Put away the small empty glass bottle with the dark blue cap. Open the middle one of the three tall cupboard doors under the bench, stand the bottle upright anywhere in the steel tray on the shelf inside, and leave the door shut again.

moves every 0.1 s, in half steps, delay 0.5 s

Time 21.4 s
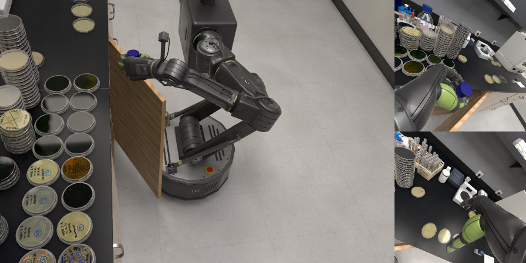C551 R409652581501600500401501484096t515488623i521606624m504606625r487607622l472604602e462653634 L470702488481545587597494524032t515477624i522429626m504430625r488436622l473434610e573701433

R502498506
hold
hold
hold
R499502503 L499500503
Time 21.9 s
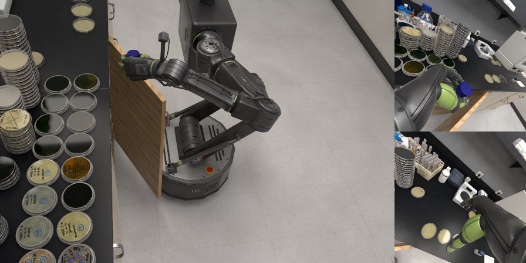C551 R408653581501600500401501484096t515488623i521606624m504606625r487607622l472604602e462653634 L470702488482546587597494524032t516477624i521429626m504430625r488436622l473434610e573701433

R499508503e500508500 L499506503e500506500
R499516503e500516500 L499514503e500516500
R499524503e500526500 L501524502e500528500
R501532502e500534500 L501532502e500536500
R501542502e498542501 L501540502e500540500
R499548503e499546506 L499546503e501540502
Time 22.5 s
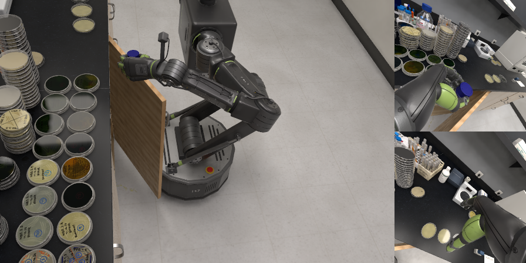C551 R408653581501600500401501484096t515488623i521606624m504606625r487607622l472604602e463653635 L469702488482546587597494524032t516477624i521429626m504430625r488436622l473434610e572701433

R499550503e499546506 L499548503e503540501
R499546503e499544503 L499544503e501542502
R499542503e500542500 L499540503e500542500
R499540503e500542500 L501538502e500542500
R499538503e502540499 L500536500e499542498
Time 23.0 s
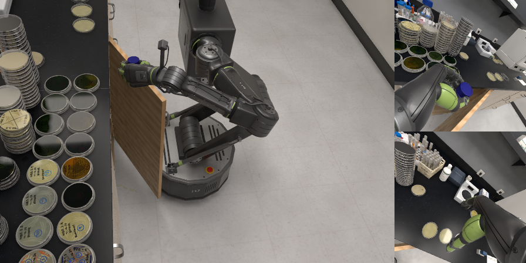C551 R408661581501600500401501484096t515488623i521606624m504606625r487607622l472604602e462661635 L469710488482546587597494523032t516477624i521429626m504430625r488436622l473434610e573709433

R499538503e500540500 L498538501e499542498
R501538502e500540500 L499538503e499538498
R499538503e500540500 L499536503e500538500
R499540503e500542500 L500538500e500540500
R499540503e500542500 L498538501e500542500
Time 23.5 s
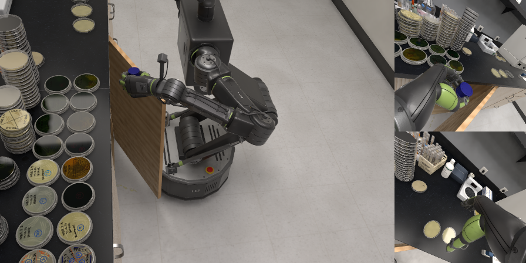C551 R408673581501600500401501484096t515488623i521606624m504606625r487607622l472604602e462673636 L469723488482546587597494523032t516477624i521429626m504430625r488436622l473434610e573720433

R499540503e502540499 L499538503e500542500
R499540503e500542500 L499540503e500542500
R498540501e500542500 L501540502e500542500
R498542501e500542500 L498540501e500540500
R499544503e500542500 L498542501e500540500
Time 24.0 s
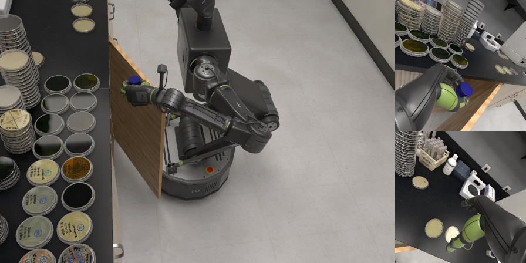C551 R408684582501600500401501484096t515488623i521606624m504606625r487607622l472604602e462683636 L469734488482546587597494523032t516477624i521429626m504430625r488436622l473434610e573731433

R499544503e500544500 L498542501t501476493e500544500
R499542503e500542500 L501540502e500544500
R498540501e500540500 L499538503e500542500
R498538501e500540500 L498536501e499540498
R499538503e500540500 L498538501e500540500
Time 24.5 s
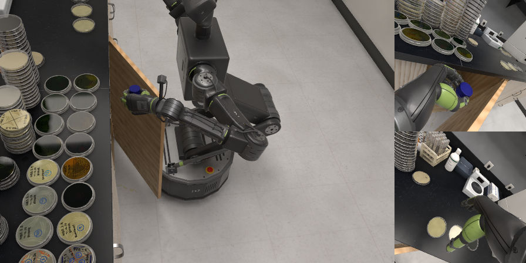C551 R408695581501600500401501484096t515488623i521606624m504606625r487607622l472604602e462695636 L469745488482546587597494523032t516477624i521429626m504430625r488436622l473434610e573742433

R499538503e500540500 L498538501e500540500
R499538503e502538499 L499536503e500540500
R498540501e502540499 L499538503e500540500
R498538501e501540497 L500538500e500542500
R498532501e501538494 L500530500e497542499
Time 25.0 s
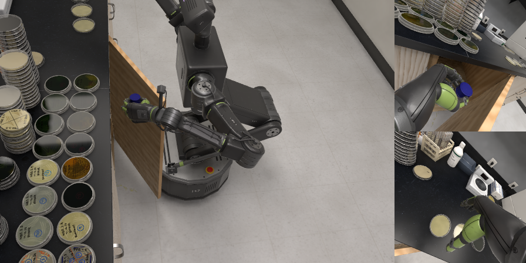C551 R408706581501600500401501484096t515488623i521606624m504606625r487607622l472604602e462706636 L469756488482546587597494524032t515477624i521429626m504430625r488436622l473434610e573753433

R499522503e503530493 L498520501t503477494e496534498
R499514503e502518496 L499512503e496520498
hold
hold
L498500501
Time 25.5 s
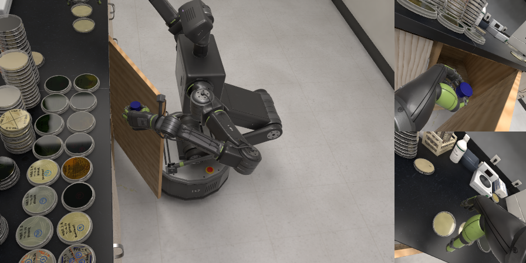C551 R409717581501600500401501484096t515488623i521606624m504606625r487607622l472604602e462717635 L470767488482546587597494523032t515477624i521429626m504430625r488436622l473434610e573764433

hold
L485502510500502500500
L465506523502504503500
L443516538503504505500t503476493
L430526549503504505500
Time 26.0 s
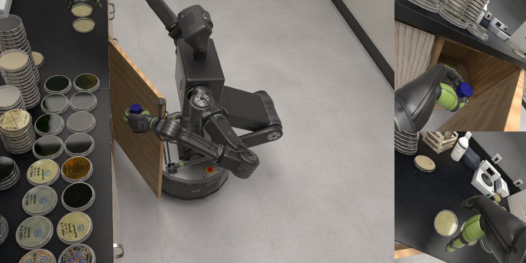C551 R409720582501600500401501484096t515488623i521606624m504606625r487607622l472604602e463721634 L470770488482546587597494523032t515477624i521430626m504430625r488436622l473434610e572769433

L426536559503504505500
L427546560502504503500
L432554560501502504500t503475492i499517495
L434560556
L436562552501496502500
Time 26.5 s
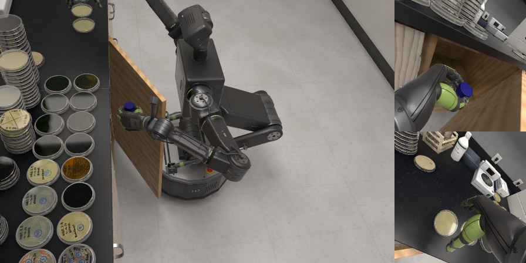C551 R409720582501600500401501484096t515488623i521606624m504606625r487607622l472604602e463721635 L461772494483544588598496521032t515477624i521430626m504430625r488436622l473434610e564768429

L436564548501494502500
L434568542499492503500
L432568538499490503500t503474492m500510496
L430570532500486500500e430560528
L430570525500486500500
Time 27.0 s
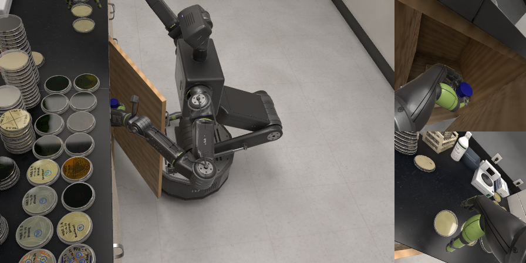C551 R408720582501600500401501484096t515488623i521606624m504606625r487607622l472604602e463721635 L442786509484542589598499518032t515477624i521429626m504430625r488436622l473434610e535775423

L432566521498486501500
L435564514498484501500
L440560511498484501500
L445558508500486500500
L451556506500486500500
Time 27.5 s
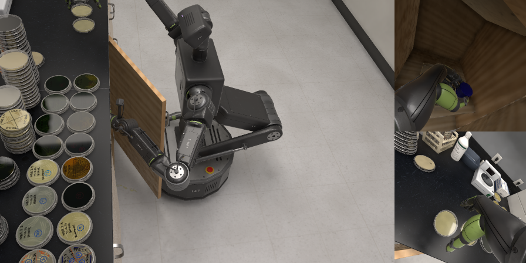C551 R408720582501600500401501484096t515488623i521606624m504606625r487607622l472604602e463721635 L423804519477541588597499526032t516477624i521429626m504431625r488436622l473434610e513790428

L458554502498488501500
L465550502500490500500
L471546503500492500500
L477544501500494500500e494528523
L483540499498494501500e496522519
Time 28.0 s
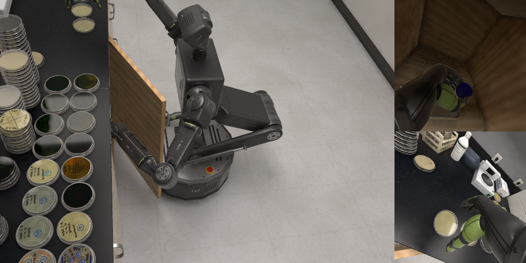C551 R408720582501600500401501484096t515488623i521606624m504606625r487607622l472604602e463721635 L406821522466541585593500537032t516477624i521429626m504431625r488436622l473434610e502806438

L488536501
L492530503500498500500
L494526499500498500500
L497522499500498500500
L498520501
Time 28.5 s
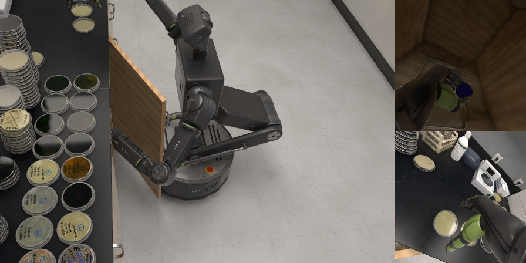C551 R408720582501600500401501484096t515488623i521606624m504606625r487607622l472604602e463721635 L397834522460541582590500544032t516477624i521429626m504431625r488436622l473434610e499816446

L500518500
L500514500t501474492m501509497
L500510500
L501510502
L502508499
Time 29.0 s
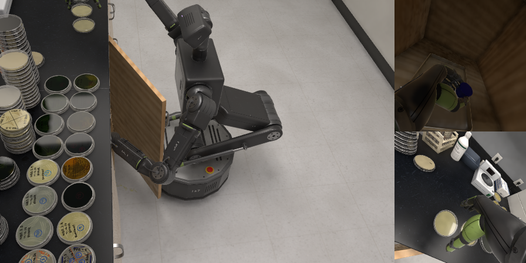C551 R408720582501600500401501484096t515488623i521606624m504606625r487607622l472604602e463721635 L395842522458541581589500546032t516477624i521429626m504431625r488436622l473434610e499821450

hold
hold
Lt500475492
Lt500488497i500508498m500504499
Lt500501500i500499500m500499500
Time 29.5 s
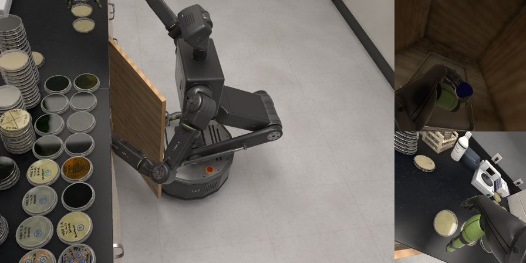C551 R408720582501600500401501484096t515488623i521606624m504606625r487607622l472604602e463721635 L395845522458540581589500546032t516477624i521429626m504431625r488436622l473434610e500823451

Lt500502500i500498500m500498500r500497500l500497500
Lt499504500i500496500m500496500r500495500l500495500
L501504502t499511500i500489500m500489500r500487500l500484500
Lt498514500i500487500m500486500r500482500l500483500
Lt499509500r500485500l501488500
Li500497499
Ll500497499
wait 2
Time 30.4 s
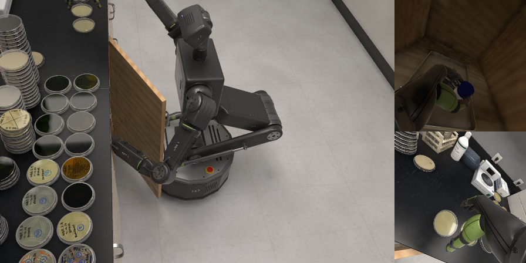C551 R408720582501600500401501484096t515488623i521606624m504606625r487607622l472604602e463721635 L395846522458541581589500546044t516483624i521423626m504425625r488429622l472427610e500823451

Lt500499500l500499500
hold
hold
hold
hold
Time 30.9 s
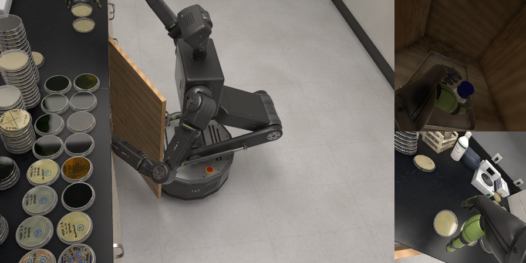C551 R408720582501600500401501484096t515488623i521606624m504606625r487607622l472604602e463721635 L395846522458541581589500546062t515492624i521415625m504415625r488415622l473412609e500823452

L502494496
L504488492
L513478484
L525466476502500499500
L539462472503502498500
L554464473502504496500
L560474479504506495500
L556484487504506495500
L537492494503506498500e522478476
L516496499
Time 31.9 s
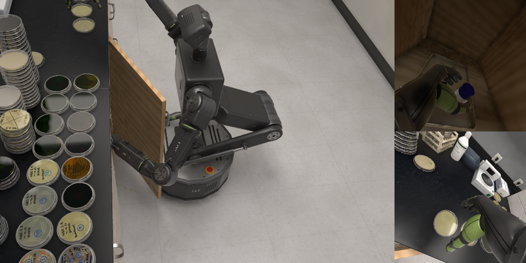C551 R408720582501600500401501484096t515488623i521606624m504606625r487607622l472604602e463721635 L398842519458541581589499546062t515492624i521415625m504415625r488415622l473412609e502821447

hold
hold
hold
hold
hold
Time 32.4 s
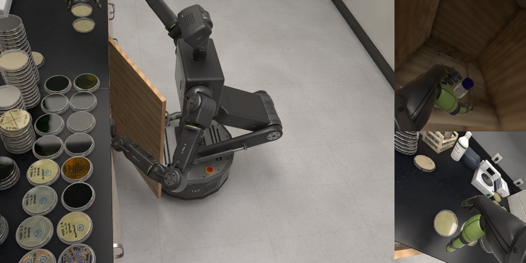C551 R408720582501600500401501484096t515488623i521606624m504606625r487607622l472604602e463721635 L412836514463540584590495542062t515492624i521415625m504415625r488415622l473412609e512813438

L501498497
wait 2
L504498499
L527498497503502498500
L552500492506506494500
L575504483507512493500
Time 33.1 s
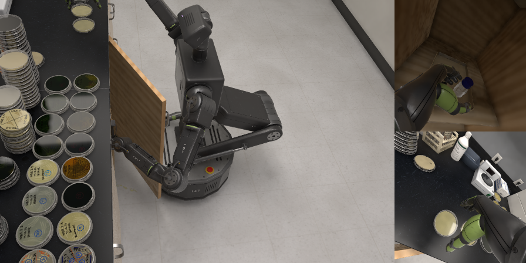C551 R408720582501600500401501484096t515488623i521606624m504606625r487607622l472604602e463721634 L412836514464540584591495542062t515492624i521415625m504415625r488415622l473412609e512813437

L590506473510514493500
L599508461510516493500
L599508453513516494500
L592512443512514497500
L589516436511510498500
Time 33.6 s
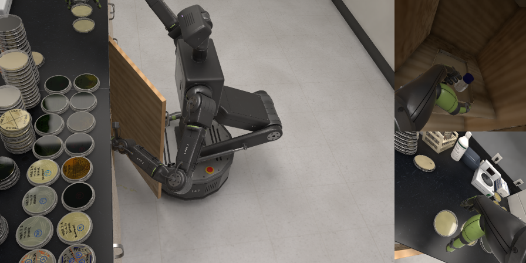C551 R408720582501600500401501484096t515488623i521606624m504606625r487607622l472604602e463721634 L419836513467538586592492539062t515492624i521415625m504415625r488415622l473412609e516811435

L586516431509508499500
L584518427510504501500
L581518427509500503500
L581518427509498506500
L585516433507496507500
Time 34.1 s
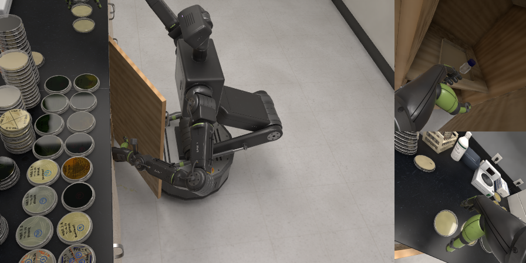C551 R408720582501600500401501484096t515488623i521606624m504606625r487607622l472604602e463721635 L445840501480531593595484526062t515492624i521415625m504415625r488415622l473412609e535794426

L592516439507492507500
L598514452508490509500
L605514466507488510500
L609514490507486510500
L610512513508486509500
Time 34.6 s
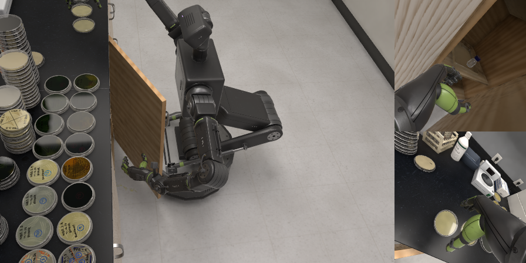C551 R408720582501600500401501484096t515488623i521606624m504606625r487607622l472604602e463721635 L468844481480523595596485523062t515492624i521415625m504415625r488415622l473412609e545776424

L607510537508486509500
L597506555507486507500
L582504575507484507500
L564502592507484510500
L538498604507484510500
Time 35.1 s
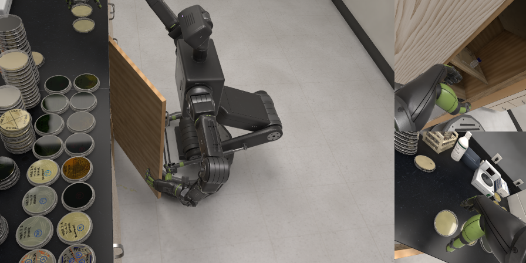C551 R409720582501600500401501484096t515488623i521606624m504606625r487607622l472604602e463721635 L495848472467515593594491534062t515492624i521415625m504415625r488415622l473412609e546770424

L511494606506484508500
L483492598506486508500
L465494581503490508500
L453496560501494504500
L451498538
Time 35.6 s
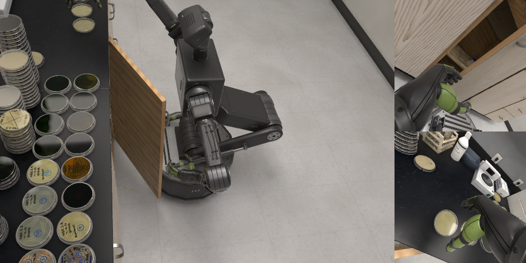C551 R409720582501600500401501484096t515488623i521606624m504606625r487607622l472604602e463721635 L516850491453506588588496548062t515492624i521415625m504415625r488415622l473412609e550783425

L455498508
L458500484
L462498472500502500500
L463498469
L460500469500504500500
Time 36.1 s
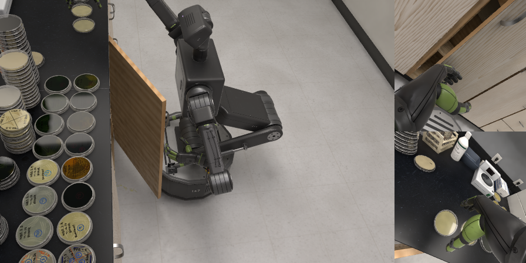C551 R409720582501600500401501484096t515488623i521606624m504606625r487607622l472604602e463721634 L508848512443500582582500557062t515492624i521415625m504415625r488415622l473412609e556802431

L458500466
L451500463500504500500
L443500461
L437498460499504498500
L436498461499504498500
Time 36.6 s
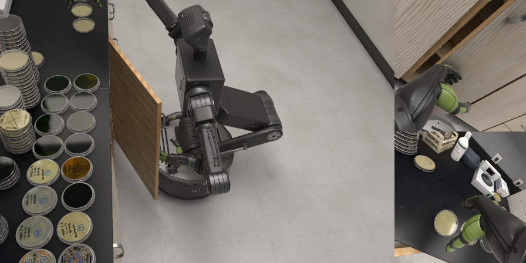C551 R409720582501600500401501484096t515488623i521606624m504606625r487607622l472604602e463721634 L498848507445500583583500555062t515492624i521415625m504415625r488415622l473412609e553800430

L434500462500504500500
L433500465500504500500
L433498468500506500500
L434498470
L440500475499504498500
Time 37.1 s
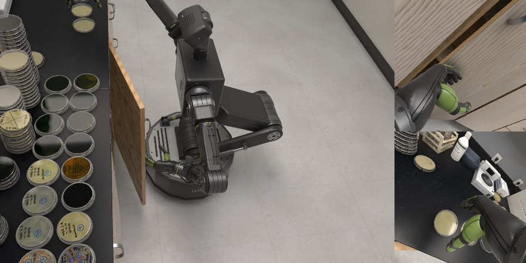C551 R409720582501600500401501484096t515488623i521606624m504606625r487607622l472604602e463721634 L484848497448500586586500552062t515492624i521415625m504415625r488415622l473412609e548794427

L450500483499504498500
L461498488
L470498491
L482498495498500501500
hold
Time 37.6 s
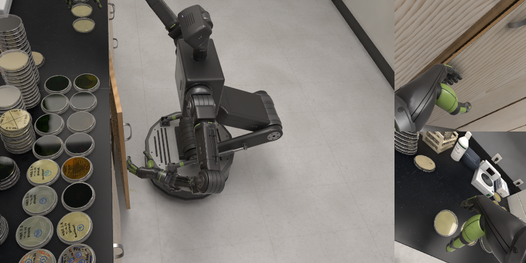C551 R409720582501600500401501484096t515488623i521606624m504606625r487607622l472604602e463721634 L466848488452500588588500548062t515492624i521415625m504415625r488415622l473412609e545793426

L500498500500500500500
L501498502
L506498501
L522494493
L540488485
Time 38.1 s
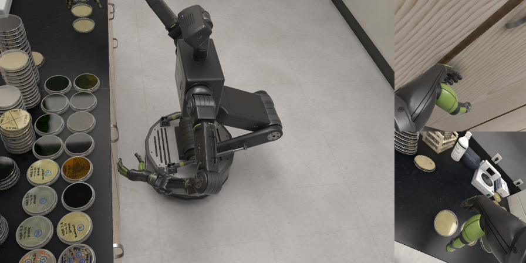C551 R408720582501600500401501484096t515488623i521606624m504606625r487607622l472604602e463721634 L458848485454500589589500546062t515492624i521415625m504415625r488415622l473412609e542795426

L559482477
L568478476
L564480477
L550484481
L529490490
hold
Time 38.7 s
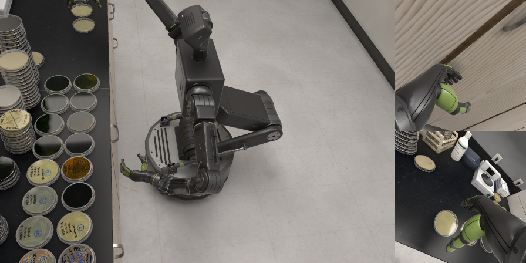C551 R408720582501600500401501484096t515488623i521606624m504606625r487607622l472604602e463721634 L463847483454500589589500546062t515492624i521415625m504415625r488415622l473412609e544791425

hold
hold
hold
hold
L499500503
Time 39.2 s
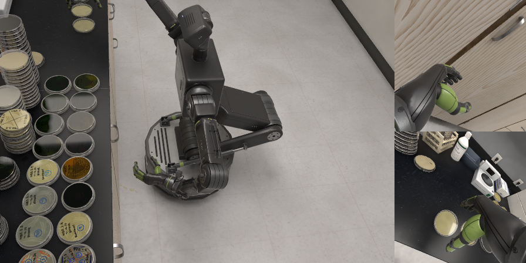C551 R409720582501600500401501484096t515488623i521606624m504606625r487607622l472604602e463721634 L477843478454500589589500546062t515492624i521415625m504415625r488415622l473412609e546780424

hold
hold
hold
hold
hold
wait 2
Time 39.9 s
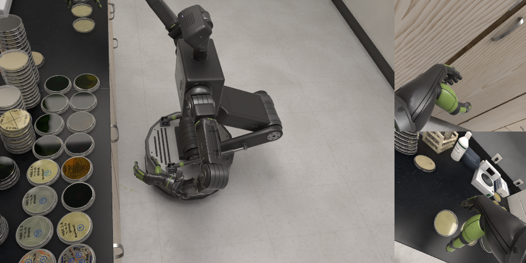C551 R409720582501600500401501484096t515488623i521606624m504606625r487607622l472604602e463721634 L477843478454500589589500546062t515492624i521415625m504415625r488415622l473412609e546781424

hold
hold
hold
hold
hold
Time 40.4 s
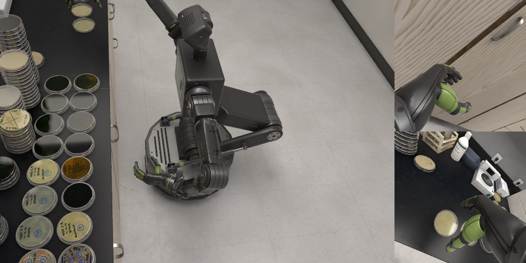C551 R409720582501600500401501484096t515488623i521606624m504606625r487607622l472604602e463721634 L478843478454500589589500546062t515492624i521415625m504415625r488415622l473412609e546781424

hold
hold
hold
hold
hold
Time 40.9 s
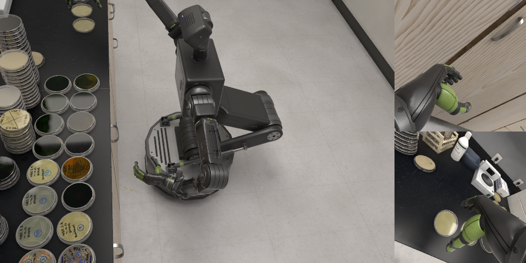C551 R409720582501600500401501484096t515488623i521606624m504606625r487607622l472604602e463721634 L478843478454500589589500546062t515492624i521415625m504415625r488415622l473412609e546781424

done
